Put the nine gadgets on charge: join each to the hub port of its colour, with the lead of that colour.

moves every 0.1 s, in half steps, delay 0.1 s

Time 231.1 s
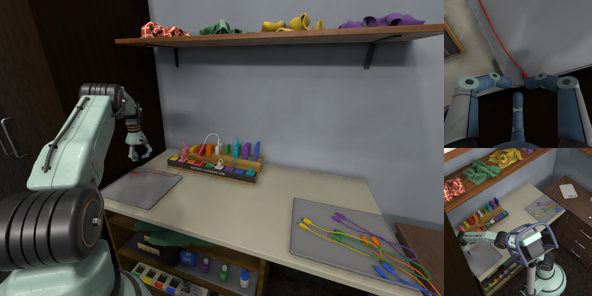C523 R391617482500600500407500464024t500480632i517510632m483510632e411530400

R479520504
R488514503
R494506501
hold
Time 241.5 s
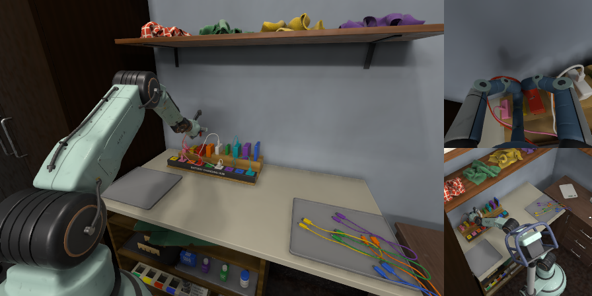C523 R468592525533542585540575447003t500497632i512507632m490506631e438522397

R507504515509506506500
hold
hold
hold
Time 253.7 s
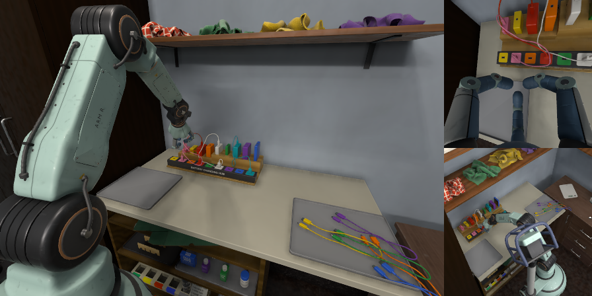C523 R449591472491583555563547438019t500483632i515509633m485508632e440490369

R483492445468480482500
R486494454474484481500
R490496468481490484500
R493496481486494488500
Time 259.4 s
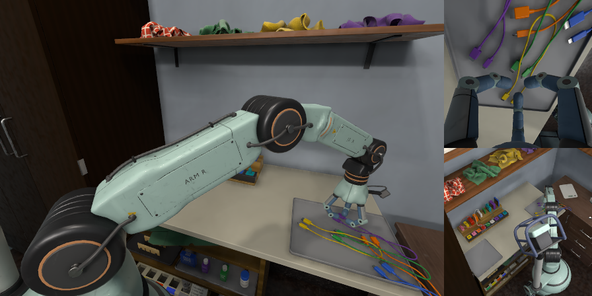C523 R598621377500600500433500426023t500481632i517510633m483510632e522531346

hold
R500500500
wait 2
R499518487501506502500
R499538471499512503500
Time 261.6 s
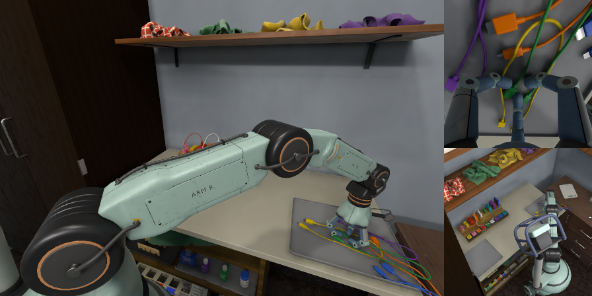C523 R602638374500600500426500433023t500481632i517510633m483509632e527544345

hold
R500504500m498501502
hold
R500506500
R500508500
R500500500m498502502
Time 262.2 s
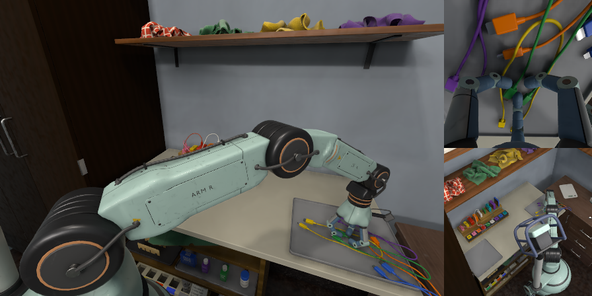C523 R602638374500600500426500433023t500481632i517510633m483509632e527544345

hold
hold
hold
hold
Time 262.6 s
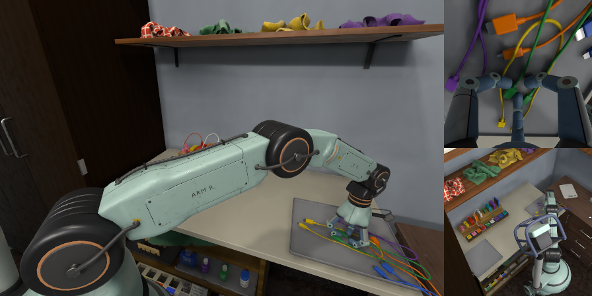C523 R602638374500600500426500433024t500481632i517510633m482510634e527544345

Rm499502500
Rt500505500i495498500m505498499
hold
Rm505497499
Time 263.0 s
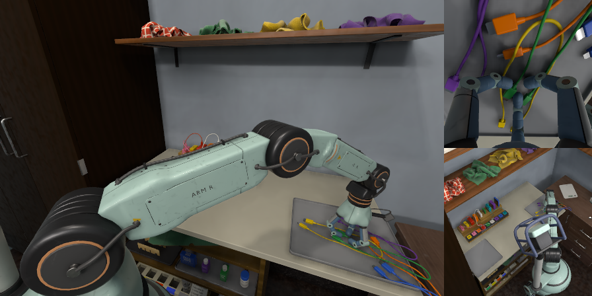C523 R602638374500600500426500433020t500483632i515509633m483509633e527544345

Rt500498500i496497500m500500499
Ri496497500
Ri496497500
Ri495498500
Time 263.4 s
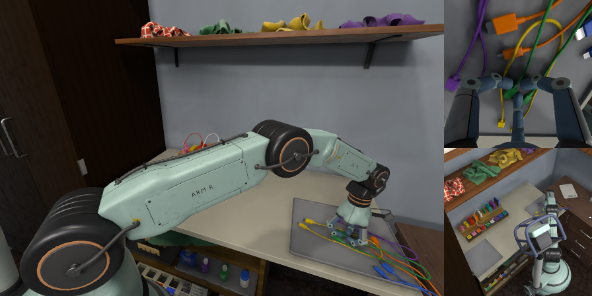C523 R602638374500600500426500433017t500482632i511506633m484509633e527544345

Ri495498500
Ri495498500
Ri495497500
Ri495497500
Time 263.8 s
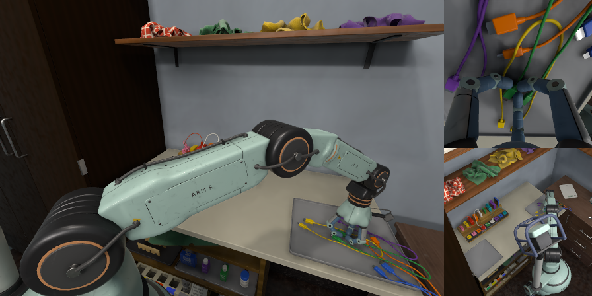C523 R602638374500600500426500433013t500482632i505503633m484509633e527544345

Ri497498499
Rt500504499i497498497m504498498
Rt500507497i494496494m508495496
Rt500508496i493495493m510494494
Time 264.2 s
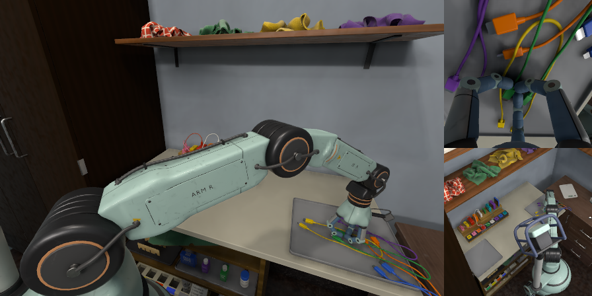C523 R602638374500600500426500433008t500484632i501501632m485509632e527544345

Rt500505498i495497496m506497497
Rm504498498
R500498500t500503500i497497498m502499500
R500496500t500503499m502498499
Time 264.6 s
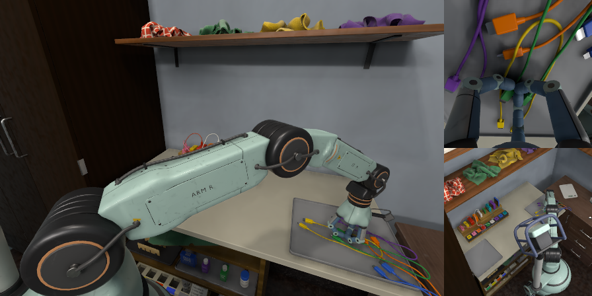C523 R602638374500600500426500433004t500486632i500502632m488507631e527544345

R499494498m503498499
R499492498
R501492497t500504498i496496496m504497498
R500492496i495496495m505497497
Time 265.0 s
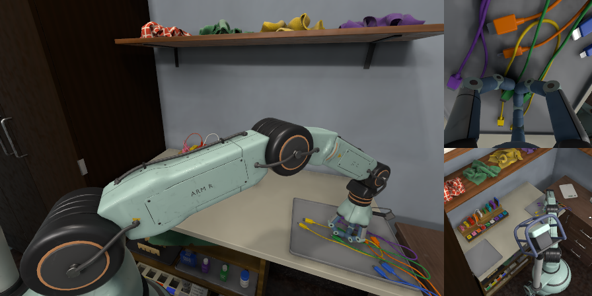C523 R602636374500600500426500433004t500486632i500502632m488507632e527543345

R500486493t500505498i494495495m506496497
R500480493t500506497i493495494m506496496
R500470496
R501462497m506496496
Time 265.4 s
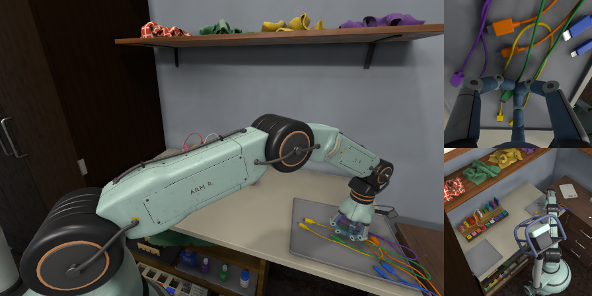C523 R602633372500600500426500433003t500486632i500502632m489507632e526540344

R502462499t500504498i496496496m503498498
R500466500
R500480500
hold
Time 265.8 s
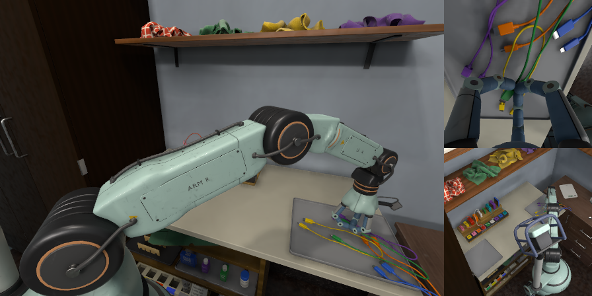C523 R602625372500600500426500433004t500486632i500502633m488507632e525536344

hold
hold
R497492502
R491482505
R485466507500502500500
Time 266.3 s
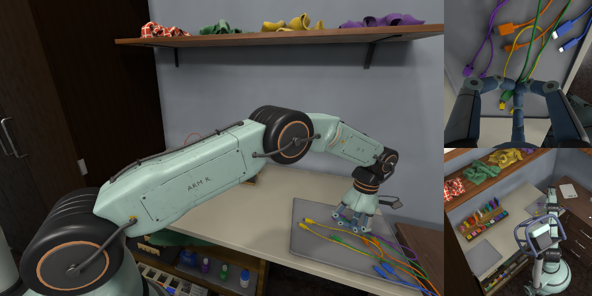C523 R602624372500600500426500433004t500486632i500502633m488507632e525535344

R480456510
R473442514
R466430518499502503500
R459418520
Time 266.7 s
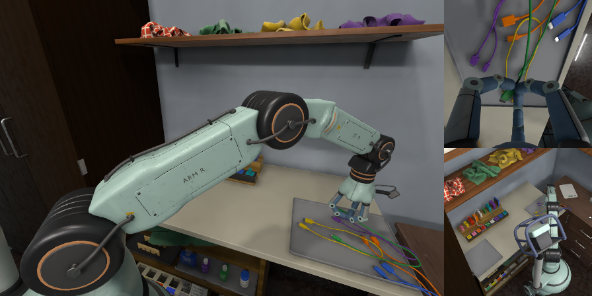C523 R598615374500600500425500434004t500486632i500502633m488507632e521526344

R451414523
R444414527
R440416529
R438418528
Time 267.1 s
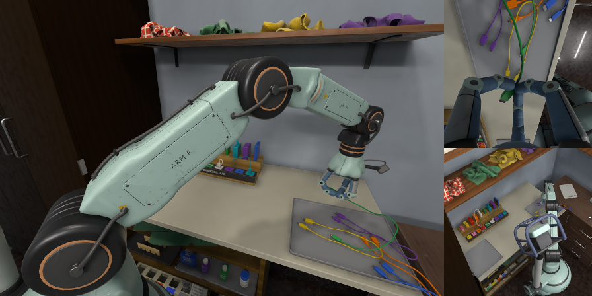C523 R587597379499600500425500434004t500486632i500502633m488507632e511512345

R434422530
R440432529
R446440526500498500500
R456450520
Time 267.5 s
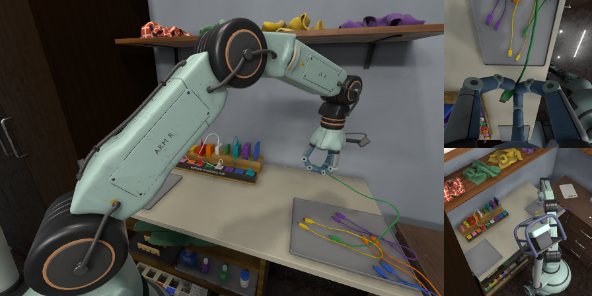C523 R573580386499600500425500434004t500486632i500502633m488507632e499500345

R465460516500498500500
R475472513
R484482508
R492490502
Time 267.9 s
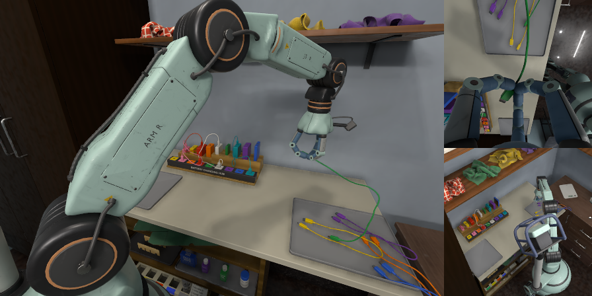C523 R565571390500600500425500433004t500486632i500502633m488507632e492495345

R498498501
hold
hold
hold
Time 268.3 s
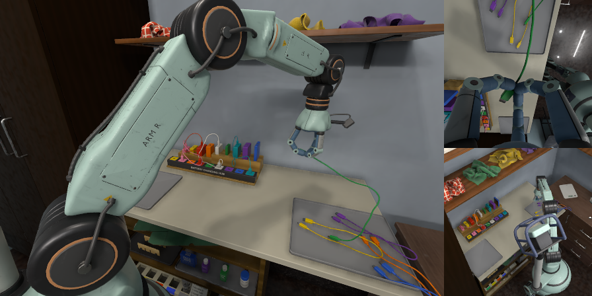C523 R564570390500600500425500433004t500486632i500502633m488507632e492494345

hold
hold
hold
hold
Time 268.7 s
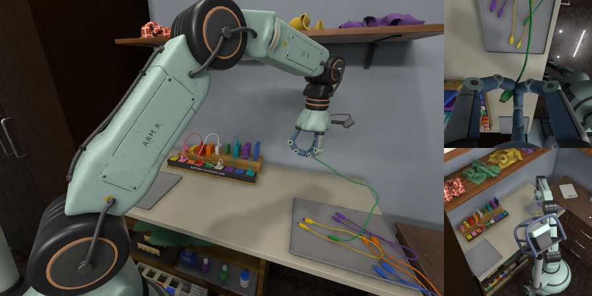C523 R564570390500600500425500433004t500486632i500502633m488507632e492494345

hold
hold
hold
R493496504503496498500
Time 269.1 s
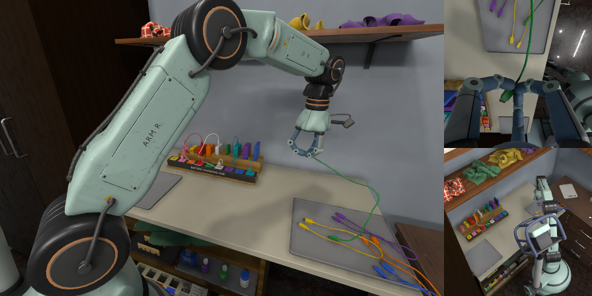C523 R564570390500600500425500433004t500486632i500502633m488507632e492494345

R484490508506490494500
R474482511508486490500
R464476517510482489500
R453472523512476486500
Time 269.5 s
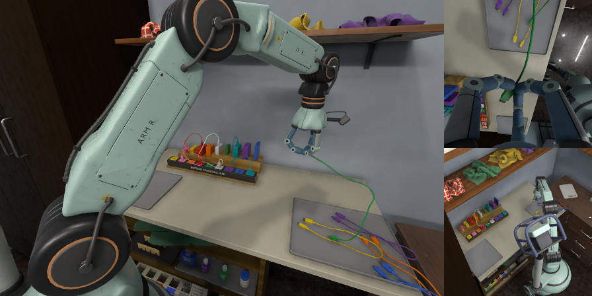C523 R561568392504600504430505429004t500486632i500502633m488507632e487490343

R446466526516470481500
R433460531519464474500
R424458537522460470500
R421464543521456469500
